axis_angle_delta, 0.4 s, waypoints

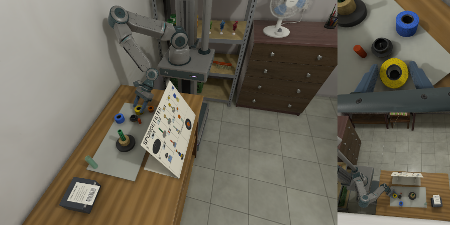R 511 -127 47, 61 -30 -73, -43 -90 1, 58. Base. Camera 1116 361 824, -60 -28 -75, -33 94 -9

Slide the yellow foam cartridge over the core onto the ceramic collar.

position: 0.0 0.0 -0.8; rotation: -0.18 0.10 0.98 0.5; gripper: 5.7
base: 0.0 0.0 0.0
